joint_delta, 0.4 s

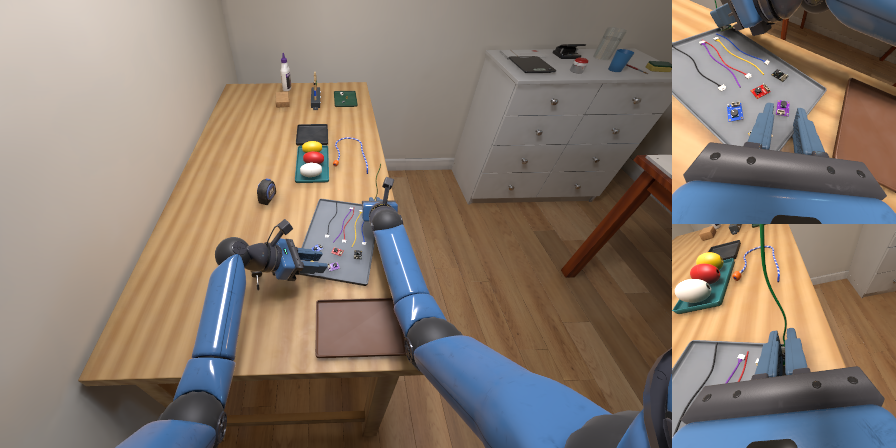R joints 2 34 59 -11 -31 -167, 825 -270 35, 87 -14 -47, -16 -99 0, 11. L joints -10 26 75 55 -79 111, 618 -64 45, 15 -84 -52, -98 -18 0, 30. Torso joints 580. Camera 110 -15 707, 69 -13 -72, -18 -98 0

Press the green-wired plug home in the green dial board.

R499500499499500502510
